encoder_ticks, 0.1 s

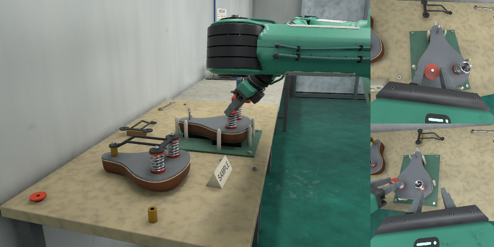R joints 97 48 -92 138 -122 79 78, 497 -127 192, 59 17 -79, 28 -96 0, 46. L joints 96 30 -103 128 -132 79 93, 530 42 131, 62 -13 -78, -21 -98 0, 39. Torso joints 592. Base. Camera 283 1029 414, 37 -88 -31, -93 -38 -3
3150,2591,1000,3620,662,2948,2934,46,3137,2390,882,3503,546,2944,3105,39,592,0,0,2048

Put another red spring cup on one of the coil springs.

3150,2591,1000,3620,662,2948,2934,46,3137,2391,882,3502,547,2943,3104,50,592,0,0,2048
